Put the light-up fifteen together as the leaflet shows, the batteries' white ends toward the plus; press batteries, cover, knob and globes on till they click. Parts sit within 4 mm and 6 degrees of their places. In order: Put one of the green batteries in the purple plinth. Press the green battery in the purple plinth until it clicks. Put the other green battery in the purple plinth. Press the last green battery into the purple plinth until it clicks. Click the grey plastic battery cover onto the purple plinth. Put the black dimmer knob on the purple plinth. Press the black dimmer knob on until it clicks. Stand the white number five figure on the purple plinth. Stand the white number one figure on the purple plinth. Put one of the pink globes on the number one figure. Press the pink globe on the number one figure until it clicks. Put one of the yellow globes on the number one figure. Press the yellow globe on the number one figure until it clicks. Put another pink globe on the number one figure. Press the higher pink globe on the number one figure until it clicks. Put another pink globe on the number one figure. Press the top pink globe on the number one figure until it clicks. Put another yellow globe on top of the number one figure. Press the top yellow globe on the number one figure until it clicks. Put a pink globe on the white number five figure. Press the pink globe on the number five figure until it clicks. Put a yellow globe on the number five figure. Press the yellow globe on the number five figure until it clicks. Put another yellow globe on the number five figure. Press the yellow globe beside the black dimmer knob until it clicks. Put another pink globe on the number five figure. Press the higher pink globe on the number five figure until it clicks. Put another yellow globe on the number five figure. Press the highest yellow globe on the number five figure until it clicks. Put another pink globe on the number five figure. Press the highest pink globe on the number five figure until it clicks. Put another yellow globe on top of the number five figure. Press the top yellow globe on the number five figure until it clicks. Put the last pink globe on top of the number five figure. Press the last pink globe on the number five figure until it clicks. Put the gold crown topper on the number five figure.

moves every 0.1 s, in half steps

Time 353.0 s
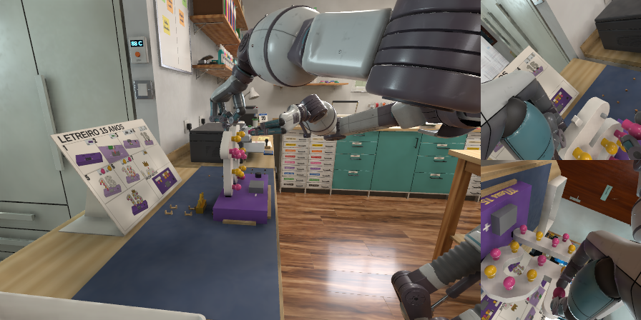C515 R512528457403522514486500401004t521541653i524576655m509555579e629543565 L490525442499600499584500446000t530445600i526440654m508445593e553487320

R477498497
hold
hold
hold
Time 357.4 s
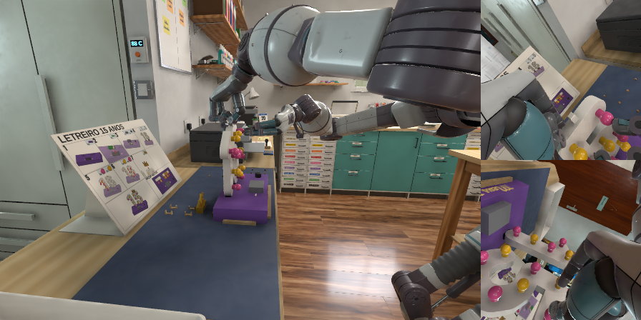C515 R508528451402520507493501400013t522535653i523582655m509554592e624543563 L490525442499600499584501446000t530445600i525436655m508445593e553487321

R522506499t499498501 Li502512496
R526502498 Li502511496
R520500497
Rt500501500 Li500501500
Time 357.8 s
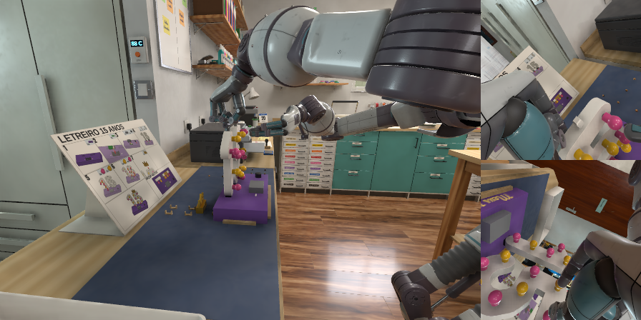C515 R513528451402520506494501400015t521533654i523582655m509554592e626543564 L490525442499600499584500446000t530446600i527444652m508445593e553488320

Rt501501499 Li500499500
Li500499500
Li500499500
Li500498501
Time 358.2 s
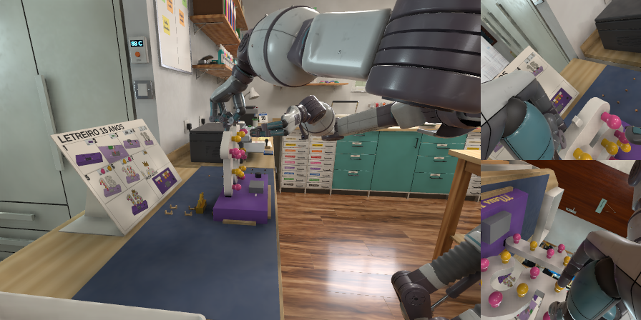C515 R513528450402520506495501400014t522534653i523582655m509554592e626543564 L490525442499600499584500446000t529446600i526441653m508445593e553487320

R496500501
R490500503
R484500504 Li499500500
R480500503e492494497 Li500501500
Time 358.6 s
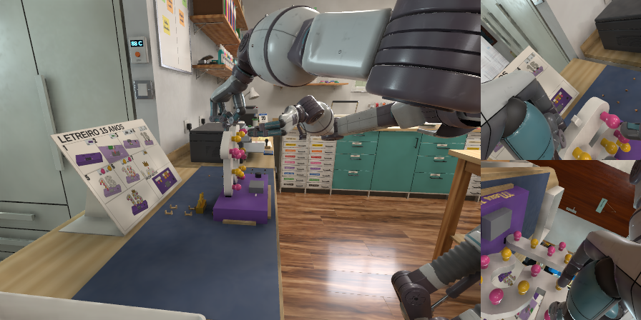C515 R510528451402520506495501400014t522534653i523582655m509554592e626543564 L490525442499600499584500446000t530446600i526439654m508445593e553487320

R480500501e492494499
R482498503e492496497
R480500503e492498497
R478502503e491498495 Li500504499
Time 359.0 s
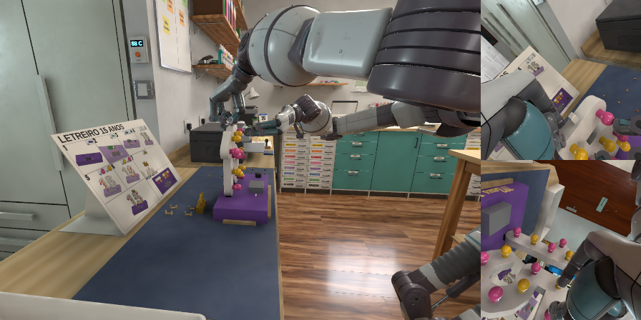C515 R508528451402520506494501400013t522535653i523582655m509554592e624542563 L490525442499600499584501446000t530445600i525434656m508445593e553487320

R477502505e491498495 Li501508498
R477504505500500500500t499499501e492496497 Li501510497
R478506503e494496499 Li502512496
R480506503e496494499 Li502514496
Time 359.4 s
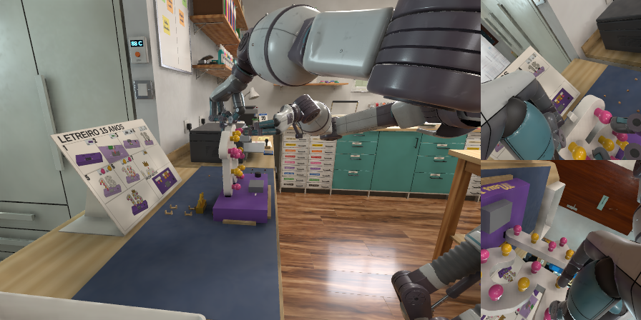C515 R506527452402520507493501400012t521536653i523582655m509554592e623542563 L489525442499600499584501446000t530445600i524431656m508445593e553487320

R492506501t499498501 Li503516495
R510506501 Li503517495
R524506499t499497501 Li503516495
R530504496t499497501 Li502513495
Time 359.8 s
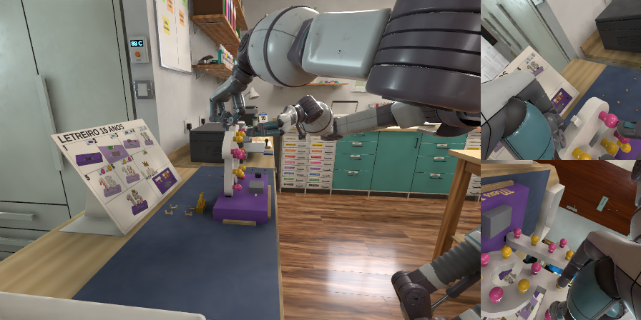C515 R510528451402520507493501400014t521534653i523582655m509554592e625543563 L490526442499600499584500446000t530446600i527442653m508445593e553487320

R528502496
Rt501500500 Li500502499
Li500499500
Rt501501499 Li500499501
Li500499501
